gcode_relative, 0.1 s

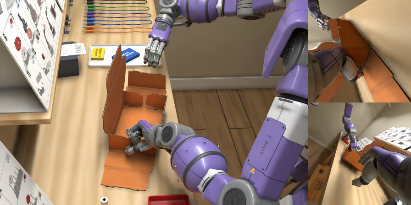R 469 -254 87, 12 49 -86, -7 87 48, 62, tips 15 8 125, 21 85 125, 4 85 125, -12 86 121. L 463 103 17, 77 20 -61, -19 98 9, 0, tips 19 -40 106, 19 -54 107, 7 -45 63, -10 -43 56. Base. Camera 176 978 909, 18 -76 -62, -97 -26 4

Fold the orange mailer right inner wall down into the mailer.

T1 G91 G1 X4.4 Y0.4 Z0.2 A0.0 B0.0 C0.5 S62.3
